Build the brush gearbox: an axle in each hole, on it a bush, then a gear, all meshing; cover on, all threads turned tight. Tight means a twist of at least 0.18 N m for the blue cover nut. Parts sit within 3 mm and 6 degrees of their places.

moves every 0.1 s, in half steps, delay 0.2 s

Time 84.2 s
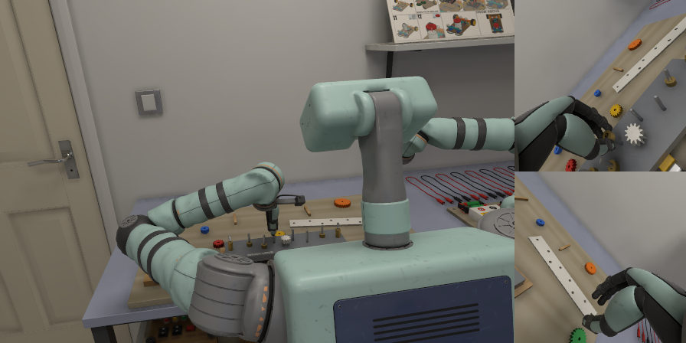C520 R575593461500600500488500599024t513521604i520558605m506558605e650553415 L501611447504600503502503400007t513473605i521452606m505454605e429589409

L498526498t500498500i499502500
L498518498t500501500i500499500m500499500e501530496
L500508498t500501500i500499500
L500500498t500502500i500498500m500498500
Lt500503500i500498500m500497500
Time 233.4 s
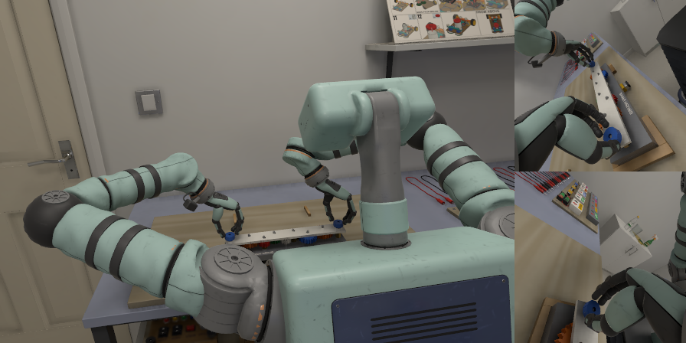C520 R544606451500600500593500462021t511523604i520556604m505558605e589547437 L473607443500600500407500463021t518478604i520443605m504448604e412559375

R541416478500462500500t501492501i500507501 L467414473500462500500t496507500m501490501
R555426473500462500500 L456426464500464500500t496505500m501492501
R552444476500470500500t501497500 L460442467500470500500
R541460482498478500500 L469458473500478502500m501498500
R522478490498488498500 L482478486498488502500t499501500
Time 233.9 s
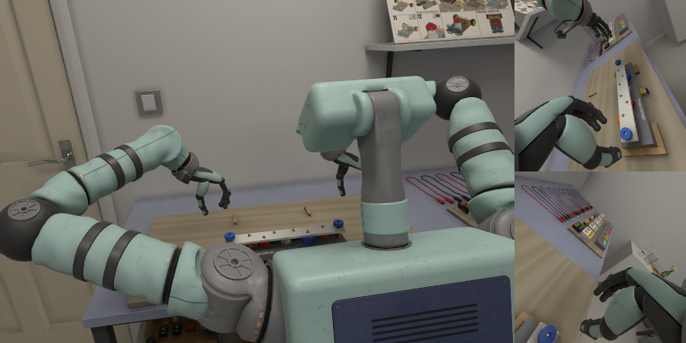C520 R554586446499600501600501494038t512514605i520565605m505565605e597529425 L465586436501600501424501435039t514486604i521435605m504436605e410555362

Ri500501500
R502498498500500500500 L502498500500500500500
hold
hold
hold
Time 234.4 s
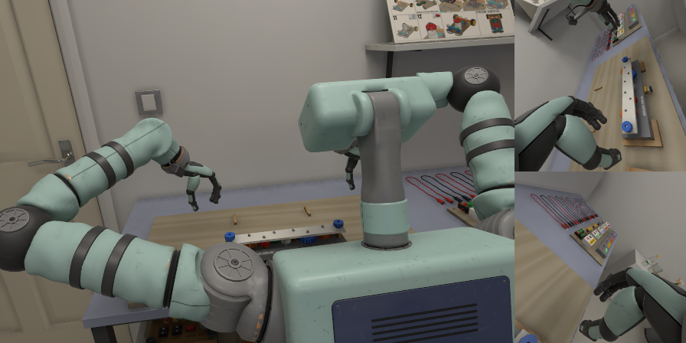C520 R558582445500600500600500502039t513513604i520566606m505565605e602524421 L462583434500600500429500429040t513487604i521435605m505434605e410556356

R502498498
L502496498
hold
L503494496
hold
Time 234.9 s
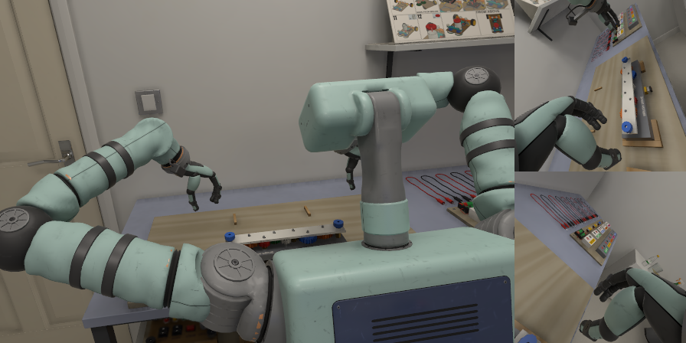C520 R558582445500600500600500501039t513513604i520566606m505565605e602524421 L462583433500600500429500429040t513487604i521435605m505434605e410556356

hold
hold
R494508501500490500500t500501500i500499500 L513514507500492500500t500499500i499500500
R487520505500478500500t500507500i500496500m500497500 L524536513500482500500t500493500i499503500m500503500
R482528508500472500500t500502500i500497500m500498500 L532554521500472500500t500498500i500502500m500502500
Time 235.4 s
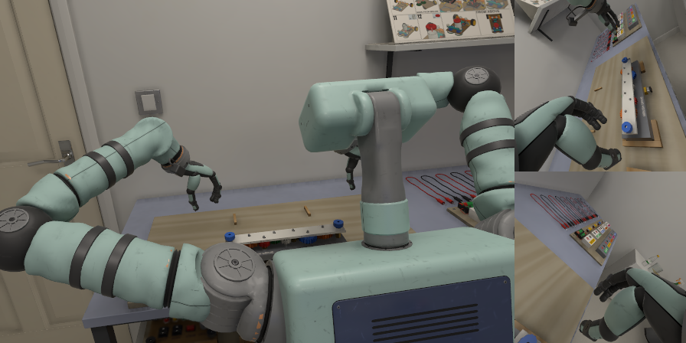C520 R558583445500600500600500502039t513513604i520566606m505565605e602524421 L462583433500600500430500429040t513487604i521435605m505434605e410556356

R480532508500468500500t500505500i500497500m500497500 L537568526500464500500t500496500i500502500m500502500
R480534508500466500500t501512498i499493499m500493499e489524522 L540576525500462500500t500488498i500506499m500506499
R480534508502466502500t500502500i500498500m500498500e493526523 L535576520502464500500t500498500i500501500m500501500
R482534508502466502500t500496501i500501500m500501500e495526522 L524566513502474500500t500503500
R482534506500466500500t499493501 L515548505502484500500e504502528
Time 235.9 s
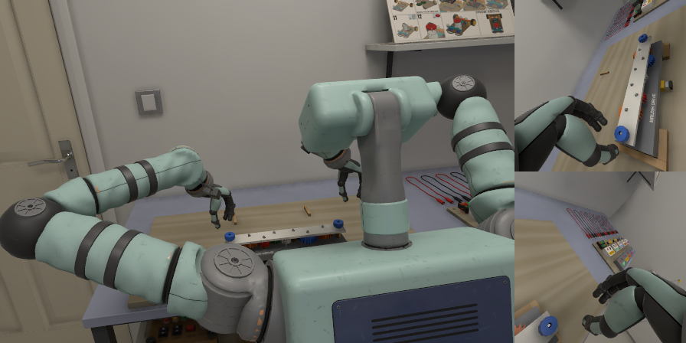C520 R552592447501600500595500531024t513523603i520559605m505560605e599528425 L471601440500600499454499411026t513478604i520440605m505439605e410556364

R483534505500466500500 L506526499
R483534505502466502500
R487538505500466502500 L502498498500500500500
R489538504500468500500
R493536503502478500500
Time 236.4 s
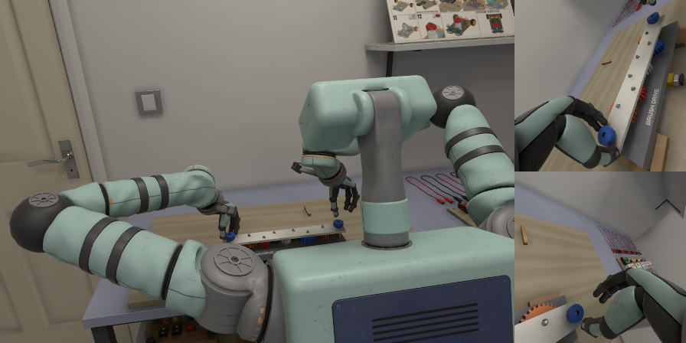C520 R546602449500600500580500560033t513517604i520562605m505562605e597534429 L473610442500600500463500407033t513483604i520438605m505438605e411557369

R498530502500488502500
R500516500500494502500
hold
hold
hold
